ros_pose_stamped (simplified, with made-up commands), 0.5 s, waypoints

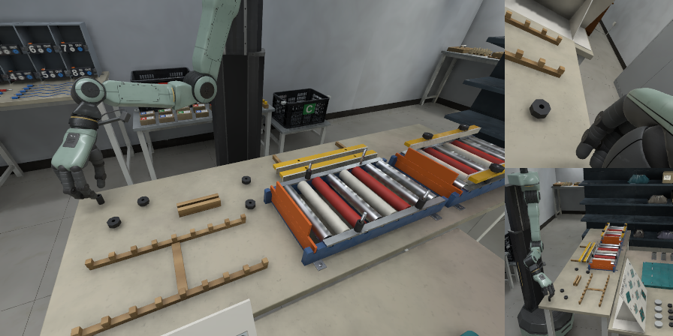R 541 -360 58, 4 0 -100, 99 -12 4, 27, tips 19 33 149, 31 79 150, 8 79 150, -13 48 80. Base. Camera 1017 83 487, -81 0 -59, -1 100 2
pose: {position: {x: 0.5410, y: -0.3596, z: 0.0575}, orientation: {x: 0.748, y: 0.664, z: 0.016, w: 0.013}}
gripper: {position: 0.0269}
thumb: {thumb_x: 0.0194, thumb_y: 0.0331, thumb_z: 0.1491}
index: {index_x: 0.0308, index_y: 0.0793, index_z: 0.1500}
middle: {middle_x: 0.0079, middle_y: 0.0788, middle_z: 0.1497}
ring: {ring_x: -0.0132, ring_y: 0.0482, ring_z: 0.0797}
base: {forward: 0.0000, left: 0.0000, turn_left: 0.000}

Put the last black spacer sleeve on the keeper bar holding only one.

pose: {position: {x: 0.5412, y: -0.3600, z: 0.0217}, orientation: {x: 0.748, y: 0.663, z: 0.013, w: 0.017}}
gripper: {position: 0.0272}
thumb: {thumb_x: 0.0195, thumb_y: 0.0330, thumb_z: 0.1492}
middle: {middle_x: 0.0080, middle_y: 0.0788, middle_z: 0.1497}
ring: {ring_x: -0.0132, ring_y: 0.0482, ring_z: 0.0798}
